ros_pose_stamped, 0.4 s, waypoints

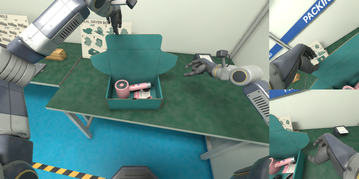R 573 -269 225, 27 68 -68, 94 -33 5, 26, tips 15 18 124, 15 76 125, 6 43 74, -10 41 66, -21 39 59. L 667 76 395, 29 -3 -96, -95 13 -30, 28, tips 15 -26 125, 21 -68 125, 4 -68 125, -13 -69 121, -27 -71 109. Base. Head 0 50. Camera 111 -1 633, 64 0 -77, 0 -100 0
right_pose: {position: {x: 0.5726, y: -0.2688, z: 0.2255}, orientation: {x: -0.742, y: -0.539, z: -0.338, w: 0.212}}
right_gripper: {position: 0.0264}
right_thumb: {thumb_x: 0.0154, thumb_y: 0.0181, thumb_z: 0.1245}
right_index: {index_x: 0.0150, index_y: 0.0757, index_z: 0.1252}
right_middle: {middle_x: 0.0061, middle_y: 0.0433, middle_z: 0.0739}
right_ring: {ring_x: -0.0096, ring_y: 0.0406, ring_z: 0.0659}
right_little: {little_x: -0.0211, little_y: 0.0394, little_z: 0.0592}
left_pose: {position: {x: 0.6665, y: 0.0756, z: 0.3945}, orientation: {x: -0.651, y: 0.744, z: -0.111, w: 0.100}}
left_gripper: {position: 0.0275}
left_thumb: {thumb_x: 0.0149, thumb_y: -0.0256, thumb_z: 0.1245}
left_index: {index_x: 0.0210, index_y: -0.0679, index_z: 0.1253}
left_middle: {middle_x: 0.0040, middle_y: -0.0683, middle_z: 0.1254}
left_ring: {ring_x: -0.0126, ring_y: -0.0691, ring_z: 0.1215}
left_little: {little_x: -0.0274, little_y: -0.0713, little_z: 0.1092}
base: {forward: 0.0000, left: 0.0000, turn_left: 0.000}
head: {pan: 0.000, tilt: 0.879}

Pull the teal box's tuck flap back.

right_pose: {position: {x: 0.6252, y: -0.2891, z: 0.2366}, orientation: {x: -0.768, y: -0.445, z: -0.399, w: 0.232}}
right_gripper: {position: 0.0266}
right_thumb: {thumb_x: 0.0154, thumb_y: 0.0188, thumb_z: 0.1245}
right_index: {index_x: 0.0149, index_y: 0.0752, index_z: 0.1252}
right_middle: {middle_x: 0.0060, middle_y: 0.0435, middle_z: 0.0733}
right_ring: {ring_x: -0.0096, ring_y: 0.0406, ring_z: 0.0657}
right_little: {little_x: -0.0209, little_y: 0.0394, little_z: 0.0592}
left_pose: {position: {x: 0.6663, y: 0.0755, z: 0.3947}, orientation: {x: -0.651, y: 0.744, z: -0.111, w: 0.100}}
left_gripper: {position: 0.0273}
left_thumb: {thumb_x: 0.0150, thumb_y: -0.0257, thumb_z: 0.1247}
left_index: {index_x: 0.0210, index_y: -0.0677, index_z: 0.1258}
left_middle: {middle_x: 0.0040, middle_y: -0.0682, middle_z: 0.1255}
left_ring: {ring_x: -0.0126, ring_y: -0.0690, ring_z: 0.1215}
left_little: {little_x: -0.0274, little_y: -0.0712, little_z: 0.1092}
base: {forward: 0.0000, left: -0.0001, turn_left: 0.000}
head: {pan: -0.003, tilt: 0.879}
